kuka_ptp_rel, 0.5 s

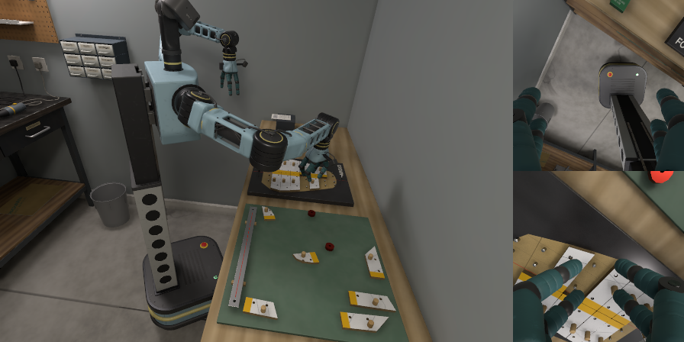R joints 70 65 -73 94 -93 86 21, 488 -327 104, -1 11 -99, -99 -13 -1, 31, tips 19 -24 131, 19 24 131, -19 24 131, -19 -24 131. L joints -10 128 32 128 -49 80 -41, 342 228 293, 0 0 -100, 0 -100 0, 112, tips 19 66 131, 19 -66 131, -19 -66 131, -19 66 131. Torso joints 745. Base. Camera -98 -1049 678, 36 76 -54, 91 -40 5

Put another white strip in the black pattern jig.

R: PTP_REL {A1 -6.31, A2 27.23, A3 -0.74, A4 11.88, A5 6.57, A6 -5.43, A7 -36.88}
R: GRIP(31.2)
L: PTP_REL {A1 -0.14, A2 0.09, A3 0.02, A4 -0.13, A5 0.00, A6 -0.05, A7 -0.06}
